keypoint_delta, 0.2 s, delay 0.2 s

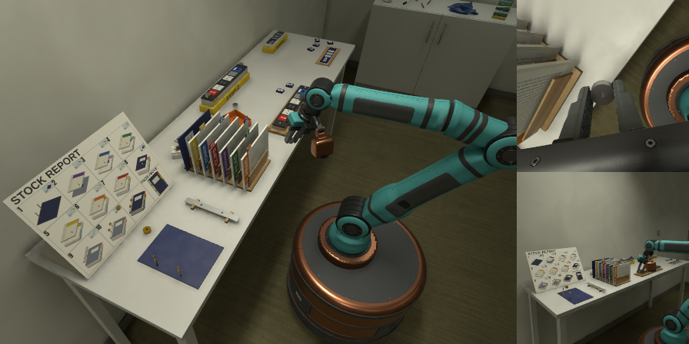R 131 770 965, -34 93 12, 88 27 38, 25. Camera 873, 1 70 72, 100 -1 0

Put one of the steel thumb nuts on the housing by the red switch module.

R458500624576525496531503483
